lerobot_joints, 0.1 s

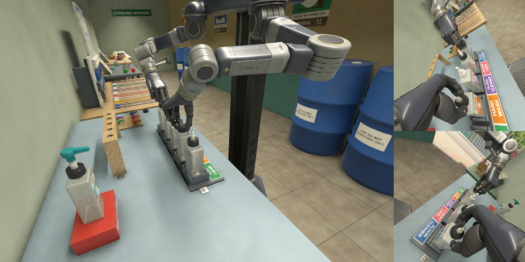R joints 50 74 -98 106 91 -54 -32, 400 -71 952, 0 -1 -100, 13 99 -1, 40, tips 15 19 124, 24 74 126, 7 74 125, -10 41 65, -22 40 58. L joints 59 72 -90 89 102 -68 -58, 466 190 952, 0 1 -100, -16 99 1, 26, tips 16 -27 124, 24 -68 125, 6 -68 125, -10 -41 57, -22 -41 52. Torso joints 630. Base. Camera 759 663 1222, -53 -71 -46, -79 62 -5
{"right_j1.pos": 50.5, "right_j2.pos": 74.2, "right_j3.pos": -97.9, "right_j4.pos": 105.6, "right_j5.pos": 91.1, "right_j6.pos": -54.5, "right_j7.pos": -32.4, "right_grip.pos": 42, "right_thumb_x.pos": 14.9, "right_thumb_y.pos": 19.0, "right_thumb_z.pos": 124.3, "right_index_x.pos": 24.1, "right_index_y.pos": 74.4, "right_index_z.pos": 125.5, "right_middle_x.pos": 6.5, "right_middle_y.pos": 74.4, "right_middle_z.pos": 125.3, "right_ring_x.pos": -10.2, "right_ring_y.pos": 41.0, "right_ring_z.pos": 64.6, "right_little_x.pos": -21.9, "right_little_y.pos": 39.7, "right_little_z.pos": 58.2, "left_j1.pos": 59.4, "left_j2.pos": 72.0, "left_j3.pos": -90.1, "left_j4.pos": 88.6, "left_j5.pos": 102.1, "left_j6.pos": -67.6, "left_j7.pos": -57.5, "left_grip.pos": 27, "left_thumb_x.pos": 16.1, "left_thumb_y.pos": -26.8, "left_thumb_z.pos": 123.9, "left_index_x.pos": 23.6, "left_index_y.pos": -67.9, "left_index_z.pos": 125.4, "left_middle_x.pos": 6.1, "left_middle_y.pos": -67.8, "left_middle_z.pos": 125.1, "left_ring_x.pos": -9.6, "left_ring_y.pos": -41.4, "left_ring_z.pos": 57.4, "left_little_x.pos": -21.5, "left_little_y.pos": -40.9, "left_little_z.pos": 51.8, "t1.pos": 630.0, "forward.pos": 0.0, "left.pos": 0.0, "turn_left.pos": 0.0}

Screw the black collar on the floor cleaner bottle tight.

{"right_j1.pos": 43.4, "right_j2.pos": 73.5, "right_j3.pos": -93.5, "right_j4.pos": 94.3, "right_j5.pos": 105.5, "right_j6.pos": -68.3, "right_j7.pos": -62.4, "right_grip.pos": 42, "right_thumb_x.pos": 15.0, "right_thumb_y.pos": 19.0, "right_thumb_z.pos": 124.3, "right_index_x.pos": 24.1, "right_index_y.pos": 74.4, "right_index_z.pos": 125.5, "right_middle_x.pos": 6.5, "right_middle_y.pos": 74.5, "right_middle_z.pos": 125.3, "right_ring_x.pos": -10.3, "right_ring_y.pos": 41.0, "right_ring_z.pos": 65.2, "right_little_x.pos": -20.9, "right_little_y.pos": 39.7, "right_little_z.pos": 59.1, "left_j1.pos": 49.9, "left_j2.pos": 73.4, "left_j3.pos": -87.7, "left_j4.pos": 76.3, "left_j5.pos": 109.7, "left_j6.pos": -82.7, "left_j7.pos": -82.8, "left_grip.pos": 12, "left_thumb_x.pos": 15.1, "left_thumb_y.pos": -37.8, "left_thumb_z.pos": 121.4, "left_index_x.pos": 22.7, "left_index_y.pos": -61.6, "left_index_z.pos": 123.9, "left_middle_x.pos": 6.1, "left_middle_y.pos": -61.8, "left_middle_z.pos": 123.6, "left_ring_x.pos": -10.6, "left_ring_y.pos": -41.8, "left_ring_z.pos": 56.0, "left_little_x.pos": -21.3, "left_little_y.pos": -41.1, "left_little_z.pos": 51.2, "t1.pos": 629.9, "forward.pos": 0.1, "left.pos": 0.0, "turn_left.pos": 0.0}
